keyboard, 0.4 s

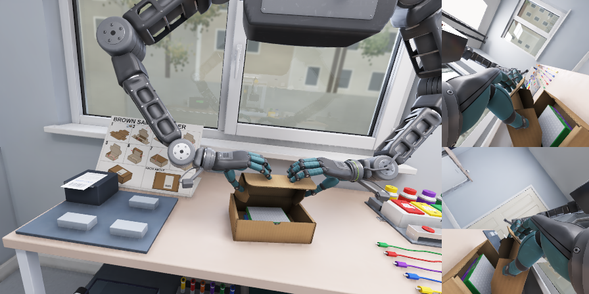R 257 242 523, -71 68 20, -70 -64 -31, 76, tips 15 2 125, 21 93 125, 4 92 126, -12 93 122. L 118 241 523, 67 68 29, -74 64 22, 76, tips 17 -2 125, 20 -93 125, 4 -92 126, -12 -93 122. Base. Camera 1230, 2 27 96, 100 -9 0

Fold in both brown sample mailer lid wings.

R> d13 f46 s22 i12 q8 l5 x8 thumb 1 4 0 index 0 -5 1 middle 0 -1 0 ring 0 -5 0 L> a11 f46 s24 i11 e8 j7 x2 thumb -1 1 0 index 1 1 1
